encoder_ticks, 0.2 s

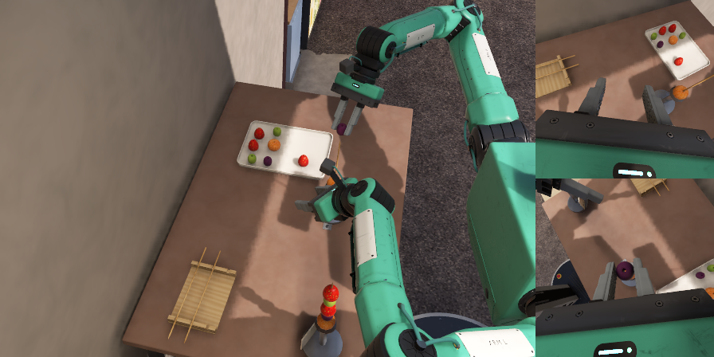R joints -12 102 38 128 -59 67 -11, 442 -296 316, 33 49 -81, 83 -56 0, 25. L joints 115 19 -101 118 -117 49 69, 521 -121 260, 51 -57 -65, -74 -67 0, 53. Torso joints 600. Base. Camera 608 678 1228, 1 -66 -75, -100 -2 0
1913,3203,2479,3501,1382,2810,1925,25,3356,2263,901,3389,715,2608,2838,53,600,0,0,2048

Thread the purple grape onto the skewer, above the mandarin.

1904,3210,2473,3511,1374,2787,1931,24,3357,2262,901,3388,716,2608,2839,53,600,0,0,2048
